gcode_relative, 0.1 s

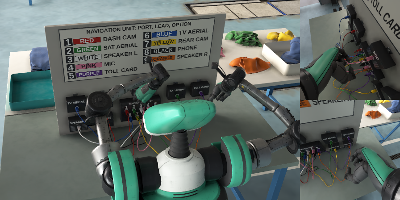R 462 -279 294, 11 53 -84, 79 -56 -25, 12, tips 17 28 106, 18 66 108, 6 43 75, -10 40 66, -21 39 59. L 583 -18 262, 44 -34 -83, 1 -93 38, 12, tips 18 -28 106, 18 -66 108, 6 -44 74, -10 -40 66, -21 -39 59. Base. Camera -833 367 1272, 79 -23 -57, -25 -97 3

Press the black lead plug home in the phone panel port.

T1 G91 G1 X0.0 Y0.0 Z0.0 A0.0 B0.0 C0.0 S12.2
T2 G91 G1 X-14.2 Y9.4 Z4.8 A0.9 B-0.1 C0.0 S12.0
